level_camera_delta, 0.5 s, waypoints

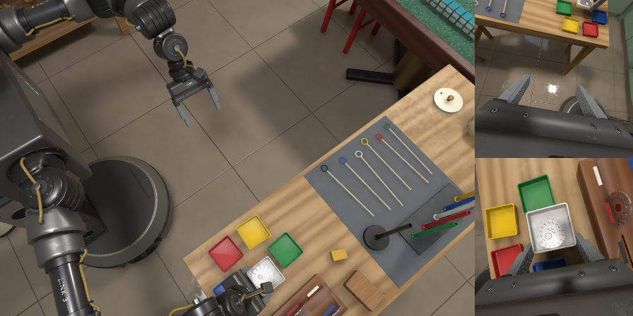R 48 993 11, 39 88 28, 59 0 -81, 79. L -106 861 474, 34 79 -51, -84 0 -55, 90. Camera 1045, 0 93 36, 100 1 0

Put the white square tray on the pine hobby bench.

R500534498500501499490 L500500500500500500500
